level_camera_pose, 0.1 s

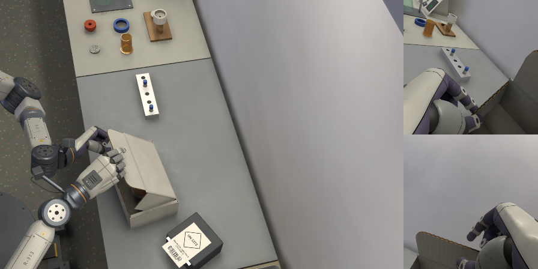R -117 1249 692, 42 56 72, 59 -76 25, 15, tips 15 26 124, 15 68 125, 7 43 74, -10 40 66, -22 39 60. L -132 1384 797, 88 47 -2, -3 0 -100, 0, tips 17 -38 125, 18 -53 126, 6 -45 63, -10 -43 56, -22 -42 50. Camera 1503, 7 85 52, 100 -8 0
R471812423542556572559424525015t500500500i500500500m500500500r500500500l500500500 L467846449588547498497500400000t500500500i500500500m500500500r500500500l500500500

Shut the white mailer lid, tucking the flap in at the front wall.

R471812423542556572560424525009t500504500i500496500 L467847449588548497497500400000t501485495i501514494
